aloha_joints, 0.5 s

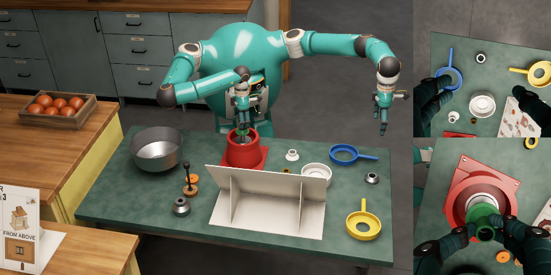R joints 104 46 -67 130 93 -96 102, 332 -54 924, 5 -4 -100, 100 8 4, 14, tips 0 -15 144, 12 15 146, -12 17 146. L joints 107 74 -68 62 -85 104 -2, 584 421 1031, -1 1 -100, 96 -27 -1, 81, tips 0 50 146, 12 -49 147, -12 -48 147. Torso joints 423. Base. Camera 1942 -259 2101, -80 3 -60, 10 99 -9
[1.874, 1.292, -1.190, 1.082, -1.483, 1.808, -0.037, 0.64, 0.000, 0.050, 0.146, 0.012, -0.049, 0.147, -0.012, -0.048, 0.147, 1.823, 0.805, -1.171, 2.273, 1.616, -1.681, 1.784, 0.11, 0.000, -0.015, 0.144, 0.012, 0.015, 0.146, -0.012, 0.017, 0.146, 0.423, 0.000, 0.000, 0.000]

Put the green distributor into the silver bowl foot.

[1.874, 1.293, -1.190, 1.082, -1.482, 1.808, -0.037, 0.65, 0.000, 0.050, 0.146, 0.012, -0.049, 0.147, -0.012, -0.049, 0.147, 1.751, 0.786, -1.238, 2.279, 1.499, -1.646, 1.785, 0.00, 0.000, 0.008, 0.133, 0.012, -0.003, 0.139, -0.012, -0.003, 0.138, 0.423, 0.000, 0.000, 0.000]
